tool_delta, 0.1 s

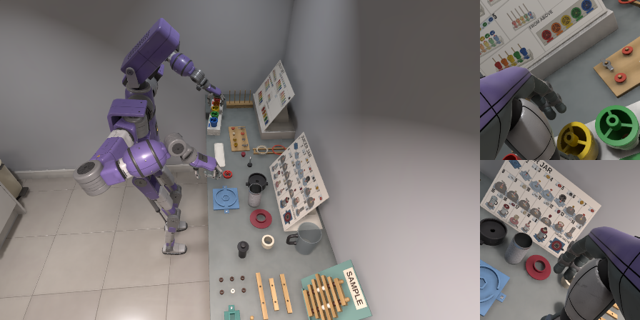R -95 877 751, 0 100 1, 99 0 10, 56, tips 15 11 124, 24 82 125, 6 82 126, -10 40 66. L -114 1080 1541, 0 100 0, -99 0 -13, 57, tips 15 -11 124, 24 -83 126, 6 -82 125, -10 -40 66. Base. Camera 2070, 3 72 69, 100 -4 0

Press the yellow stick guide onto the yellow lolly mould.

R500500500500500500501t500500500i500500500m500500500r500500500 L493528501500500500501t500500500i500500500m500500500r500500500 B500500500
